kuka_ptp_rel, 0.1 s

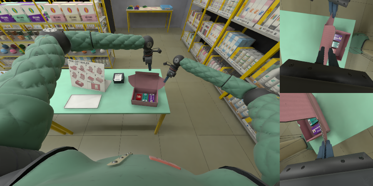R joints 65 41 -74 90 94 -82 -28, 806 -161 188, -20 35 -91, 92 -25 -30, 2. L joints 93 28 -100 95 95 -71 -26, 812 -11 314, 0 -18 -98, -100 2 0, 14. Torso joints 818. Base. Head 6 50. Camera 145 4 792, 63 7 -77, 10 -99 0

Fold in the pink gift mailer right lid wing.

R: PTP_REL {A1 -0.05, A2 0.03, A3 0.00, A4 -0.02, A5 0.00, A6 0.04, A7 -0.06}
R: GRIP(0.0)
L: PTP_REL {A1 -0.10, A2 1.92, A3 0.02, A4 0.41, A5 0.05, A6 -0.13, A7 -1.54}
L: GRIP(17.0)
